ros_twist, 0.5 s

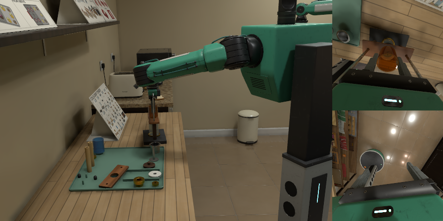R 374 -445 1349, 0 0 -100, 0 -100 0, 110. L 677 349 1031, -1 0 -100, 93 -36 -1, 56. Camera -974 1066 1555, 86 -42 -29, -44 -90 -3

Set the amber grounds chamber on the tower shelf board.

right_twist: {linear: {x: 0.000, y: 0.000, z: 0.000}, angular: {x: 0.00, y: 0.00, z: 0.00}}
right_gripper: {position: 0.110}
left_twist: {linear: {x: 0.001, y: 0.000, z: -0.020}, angular: {x: 0.00, y: 0.00, z: 0.00}}
left_gripper: {position: 0.048}
